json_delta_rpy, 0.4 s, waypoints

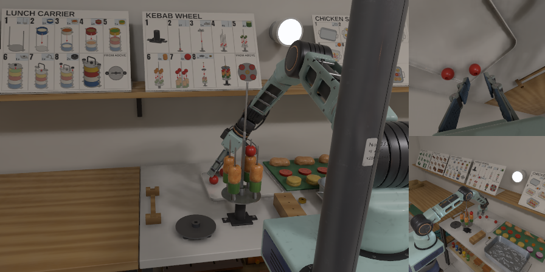R 739 107 69, 28 41 -87, -82 57 0, 42. Base. Camera -401 375 603, 93 -18 -32, -19 -98 1

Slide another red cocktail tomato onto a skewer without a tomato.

{"arm": {"position": {"x": 0.4, "y": 0.0, "z": -32.8}, "rotation": {"roll": 0.0, "pitch": -0.1, "yaw": 0.0}}, "base": {"forward": 0.0, "left": -0.1, "turn_left": 0.0}}
